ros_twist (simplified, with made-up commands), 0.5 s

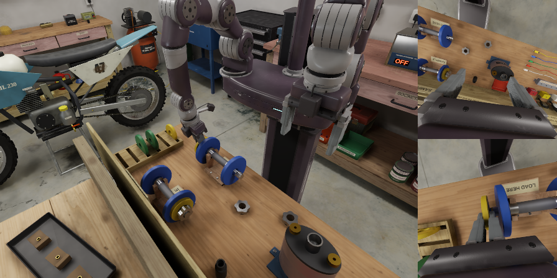R 290 -175 940, -27 2 -96, 11 99 0, 12. L 352 252 1221, 0 0 -100, 0 100 0, 94. Base. Camera 785 401 1554, -54 -57 -62, -70 71 -5

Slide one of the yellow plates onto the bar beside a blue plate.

right_twist: {linear: {x: 0.002, y: 0.005, z: -0.004}, angular: {x: 0.00, y: -0.01, z: 0.00}}
right_gripper: {position: 0.022}
left_twist: {linear: {x: 0.000, y: 0.001, z: 0.000}, angular: {x: 0.00, y: 0.00, z: 0.00}}
left_gripper: {position: 0.094}
cmd_vel: {linear: {x: 0.000, y: 0.000}, angular: {z: 0.000}}
